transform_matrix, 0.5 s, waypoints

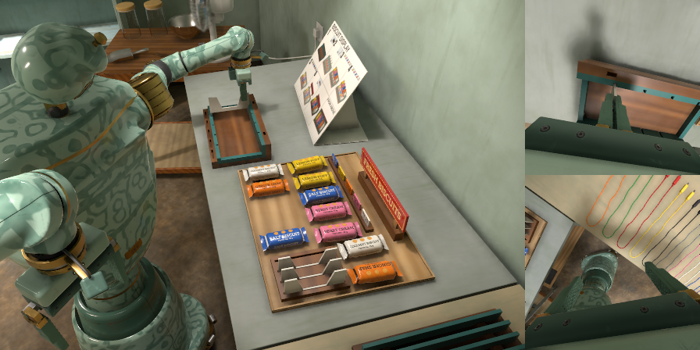R 370 -244 314, 0 0 -100, 0 -100 0, 110. L 96 680 103, 0 -1 -100, 63 -78 0, 3. Base. Camera 753 -400 838, -36 66 -66, 89 46 -3
right matrix: 1.000 0.000 -0.001 0.370 0.000 -1.000 0.000 -0.244 -0.001 0.000 -1.000 0.314; gripper: 0.110
left matrix: 0.779 0.627 -0.003 0.096 0.627 -0.779 -0.005 0.680 -0.006 0.002 -1.000 0.103; gripper: 0.003
base: 0.000 0.000 0.000

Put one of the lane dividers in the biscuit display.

left matrix: 0.779 0.627 -0.003 0.096 0.627 -0.779 -0.005 0.680 -0.006 0.002 -1.000 0.090; gripper: 0.000
base: 0.000 0.000 -0.001
